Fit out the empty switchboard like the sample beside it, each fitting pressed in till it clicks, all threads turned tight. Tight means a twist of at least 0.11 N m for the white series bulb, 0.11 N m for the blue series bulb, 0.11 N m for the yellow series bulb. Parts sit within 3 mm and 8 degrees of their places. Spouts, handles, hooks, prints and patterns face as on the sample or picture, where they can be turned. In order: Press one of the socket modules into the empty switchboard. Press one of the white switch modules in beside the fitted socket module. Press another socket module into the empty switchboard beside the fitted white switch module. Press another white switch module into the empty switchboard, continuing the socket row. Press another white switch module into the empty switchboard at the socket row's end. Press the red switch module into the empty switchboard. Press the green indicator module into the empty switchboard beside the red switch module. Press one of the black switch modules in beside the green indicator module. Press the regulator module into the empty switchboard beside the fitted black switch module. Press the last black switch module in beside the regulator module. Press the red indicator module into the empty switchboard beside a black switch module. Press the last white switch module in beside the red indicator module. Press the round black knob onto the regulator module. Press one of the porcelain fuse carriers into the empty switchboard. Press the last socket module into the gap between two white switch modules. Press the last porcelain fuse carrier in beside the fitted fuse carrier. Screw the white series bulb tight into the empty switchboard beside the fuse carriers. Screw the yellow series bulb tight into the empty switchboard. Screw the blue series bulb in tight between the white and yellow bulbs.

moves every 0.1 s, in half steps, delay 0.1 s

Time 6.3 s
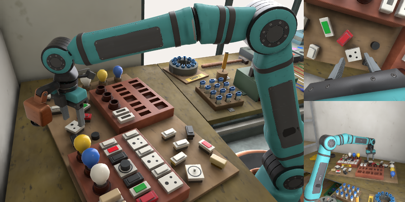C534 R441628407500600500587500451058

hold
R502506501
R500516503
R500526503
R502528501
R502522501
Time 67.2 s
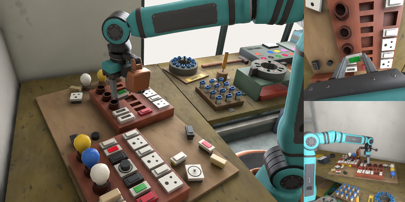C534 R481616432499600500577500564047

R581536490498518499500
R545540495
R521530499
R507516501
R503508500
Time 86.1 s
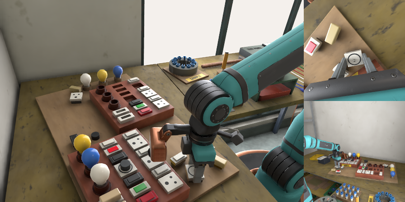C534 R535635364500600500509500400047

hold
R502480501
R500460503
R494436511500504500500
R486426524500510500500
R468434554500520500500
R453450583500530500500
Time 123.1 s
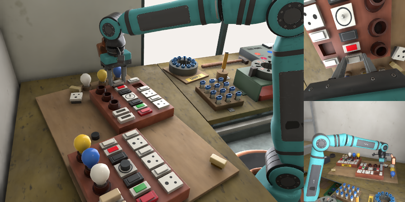C534 R469626468500600500417500444047

R501532498
R501530498
R501526498
hold
hold
R502512497
R502498497
R502496497
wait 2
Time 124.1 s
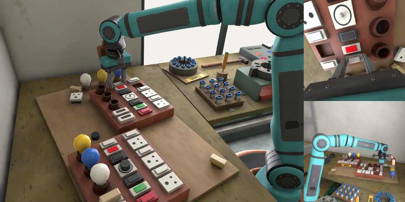C534 R469629468500600500417500444047

R502496497500500500510
R502496497500500500508
hold
R503496500
hold
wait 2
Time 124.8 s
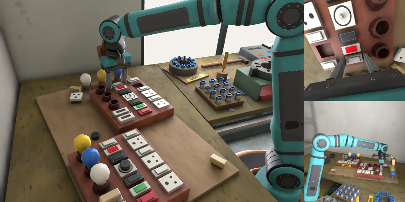C534 R469628468500600500417500444055

R501478498
R501462496
R499444476500498500500
R497444449500494500500
R491458411500490500500
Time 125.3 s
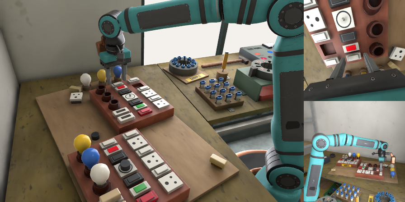C534 R468621465500600500418500443055

R486476382500486500482
R481492366500486500500
R480500360500484500500
R482502358500484500500
R483504357499484502500
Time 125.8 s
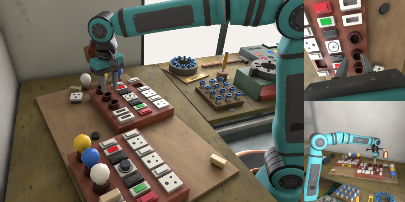C534 R465619441500600501424501435037

R483504357497484500500
R482506358497484500500
R482518361498486499500
R483532372500486500500
R490546406
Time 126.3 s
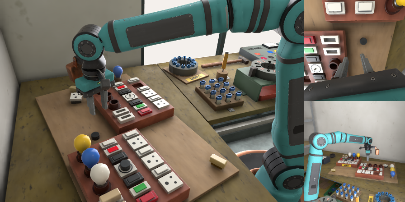C534 R461621411500600500432501427037

R495552445499494502500
R499546476
R501534493
R501518498
R503508500
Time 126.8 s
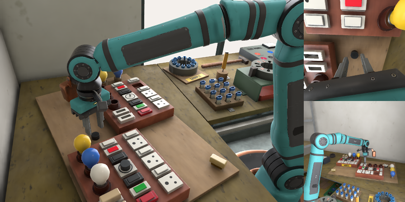C534 R459631401500600500434500425037

R503502500
hold
hold
hold
R501506498
R502516497
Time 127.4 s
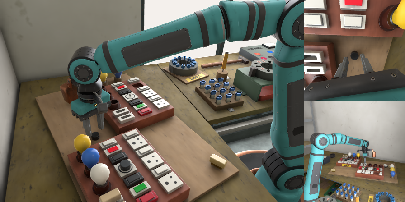C534 R459632401500600500434500425037

R502526497
R501528498
R501522498
R501514498
hold
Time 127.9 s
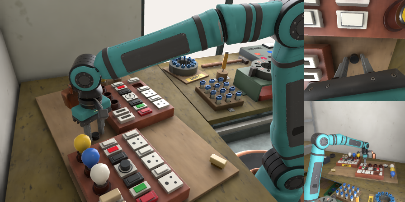C534 R459638400500600500434500425037

hold
hold
R503498500500500500478
hold
hold
hold
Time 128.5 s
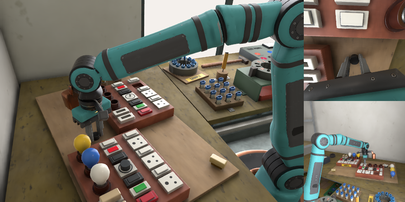C534 R459638400500600500434500425026

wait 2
R502480501
R503460502
R509436512
R519424528
R534426557
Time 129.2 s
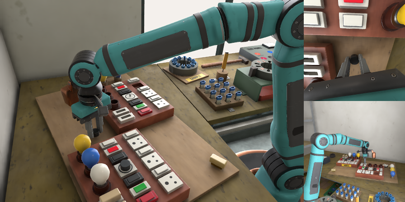C534 R460633401500600500434500425025

R549436587
R560448605
R565454612
R565458615
R565462615
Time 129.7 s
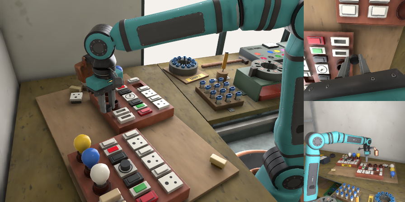C534 R469620418500600499434499425025

R567470616
R564482609
R550506585
R534530554
R516538525
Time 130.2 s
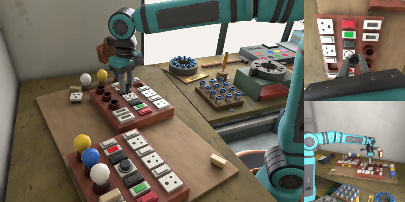C534 R482615442500600499434499425025

R507530508
R503516500
R501506498
R503502500
R503502500
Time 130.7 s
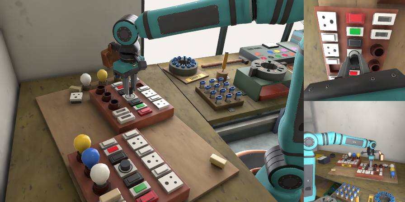C534 R484621446500600500434500425025

hold
hold
hold
R502500497
R504504498
R504508498
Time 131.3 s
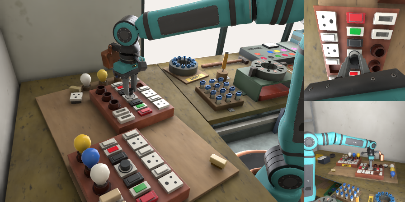C534 R484622446500600500434500425025

R503508500
R501506498
hold
hold
hold
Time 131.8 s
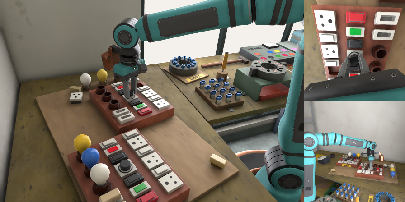C534 R484624446500600500434500425025

R503510500
R503520500
R503524500
R501522498
R501524498
R501526498
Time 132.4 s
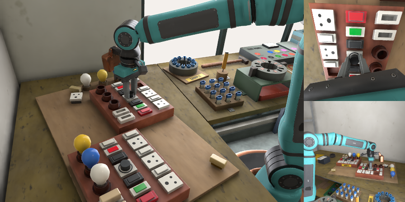C534 R484626446499600500434500425025

hold
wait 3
R503510500
R503498500
R503496500
hold
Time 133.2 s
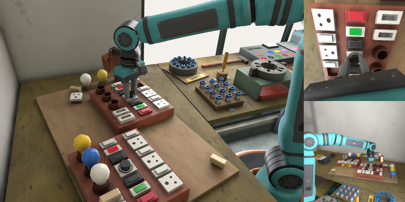C534 R484626446500600500434500425025

hold
R501496498500500500510
R501496498500500500509
hold
hold
R504496498
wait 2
R503480500
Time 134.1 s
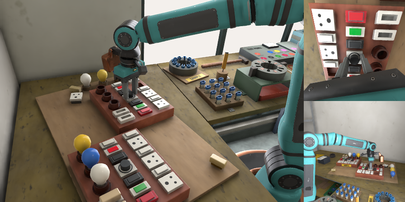C534 R484626446500600500434500425034

R500460500500502500500
R486440504500508500500
R469434511500518500500
R436452523500536500500
R407476534500552500522
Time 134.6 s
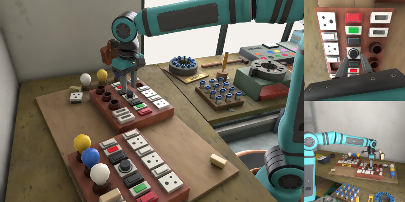C534 R482618446500600500431500427034

R388500542500562500500
R381510544500564500500
R381514544500566500500
R381514544500566500500
R381516544500566500500
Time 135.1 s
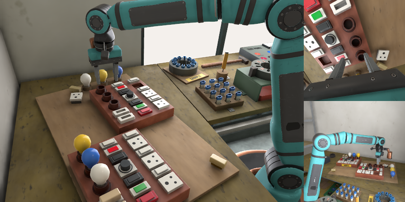C534 R456617456500600500405500468056

R383516543500564500500
R383518543502564501500
R388522542502562501500
R410532534502550501500
R436536523500536500500
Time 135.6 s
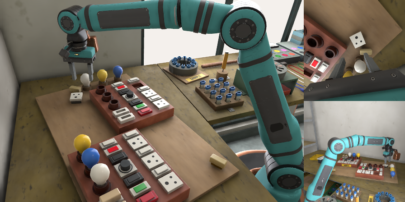C534 R433621464501600500401501511056

R467534512500520500500
R486524504
R497516500
R501506498500500503500
hold
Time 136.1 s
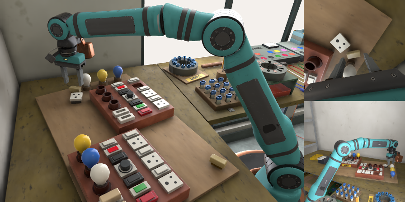C534 R424628467501600500404501527056

hold
R503498500
hold
hold
hold
R505504497
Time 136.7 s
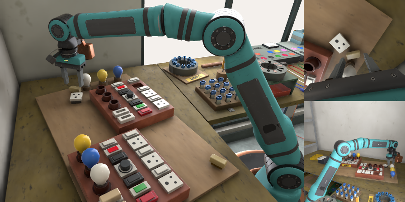C534 R424628468500600500404500527056

R507514495
R505524494
R502526497
R501522498
R503514500
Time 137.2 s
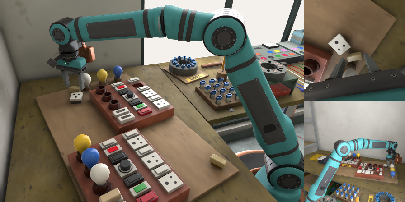C534 R425632467500600500404500527056

hold
hold
hold
R501496498500500500478
hold
hold
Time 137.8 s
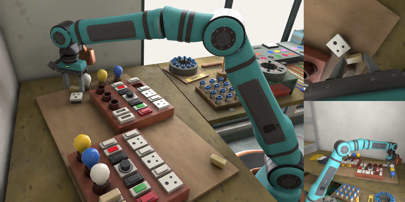C534 R425634467500600500404500527056

hold
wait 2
R503480500
R504460498
R505432497
R513416490500496500500
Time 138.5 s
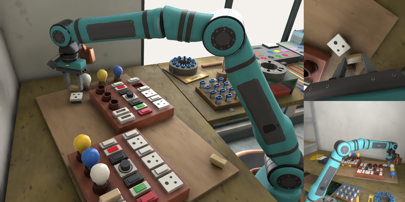C534 R425631467500600500404500527045

R535416469500486500500
R560430446500476500500
R582450425500466500500
R592466415500462500500
R596478410500460500500
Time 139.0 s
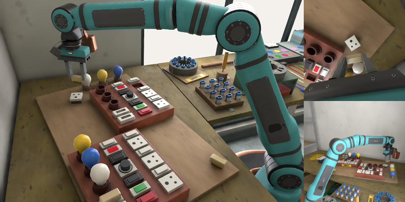C534 R435616458500600500401500513045

R596482410500460500500
R596482410500460500500
R598482411500460500500
R598482411500460500500
R598482411500460500500
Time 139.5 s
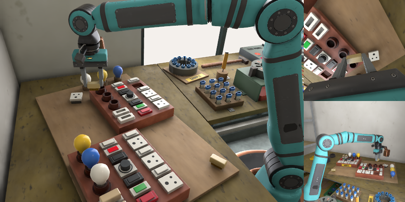C534 R453613441500600500401500486045

R598482411498460499500
R598484411498460499500
R596494413498460499500
R591506416500462500500
R569526438500470500500
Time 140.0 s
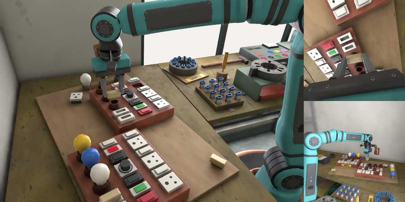C534 R474611422500600500410500457045

R545540459500482500500
R520542480
R509532492
R504518498500498500500
R503508500
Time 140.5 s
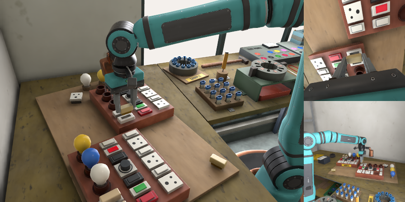C534 R483618413500600500417500445045

hold
hold
hold
R500502500
R500506500
R501510498500498500500
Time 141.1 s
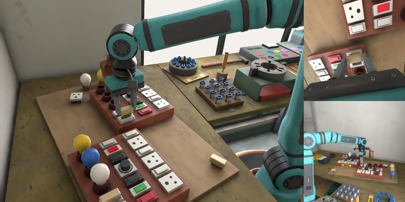C534 R483620413500600500417500444045

R501510498
hold
hold
hold
R503512500
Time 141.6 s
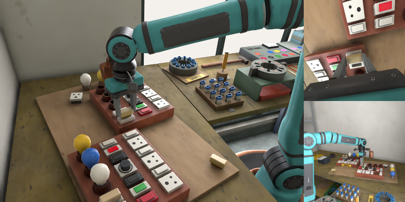C534 R483621413500600500418500443045

R503524500
R503530500
R501528498
R501524498
R501526498
hold
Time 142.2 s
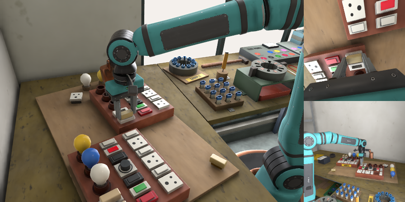C534 R483624413500600500418500443045

hold
R501510498
R501498498
R501496498
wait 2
R501496498500500500510
R501496498500500500508
hold
